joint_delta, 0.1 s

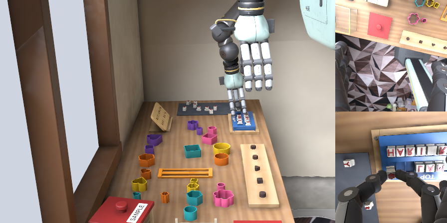R joints 57 78 -95 116 -68 -20 44, 281 -421 66, -16 -7 -99, 14 99 -9, 10, tips 0 -15 145, 23 86 140, 0 13 147, -23 86 141. L joints -14 134 16 125 -60 32 -124, 417 356 409, 0 0 -100, 0 -100 0, 126, tips 0 76 145, 23 -74 147, 0 -74 147, -23 -74 147. Torso joints 801. Base. Camera 688 1465 726, -6 -94 -33, -100 8 -5

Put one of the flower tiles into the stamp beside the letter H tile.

R492507499494525508484490t500504498i500501500m500494498r500500500 B500500500
